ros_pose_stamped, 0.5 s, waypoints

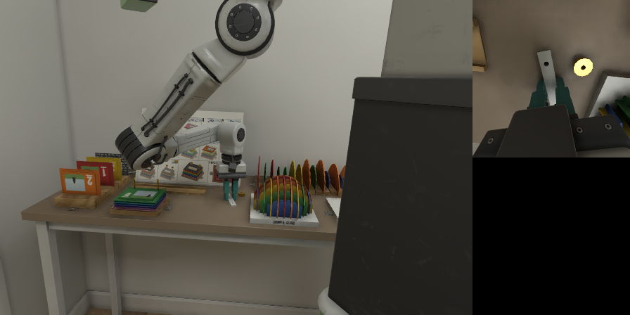R 611 -132 -16, 0 0 -100, -27 -96 0, 18. Base. Camera -217 330 372, 84 -49 -25, -49 -87 4
pose: {position: {x: 0.6112, y: -0.1324, z: -0.0159}, orientation: {x: -0.990, y: 0.138, z: -0.001, w: 0.000}}
gripper: {position: 0.0177}
base: {forward: 0.0000, left: 0.0000, turn_left: 0.000}

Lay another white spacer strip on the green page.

pose: {position: {x: 0.6112, y: -0.1324, z: -0.0059}, orientation: {x: -0.990, y: 0.138, z: -0.002, w: -0.001}}
gripper: {position: 0.0102}
base: {forward: -0.0001, left: 0.0000, turn_left: -0.001}
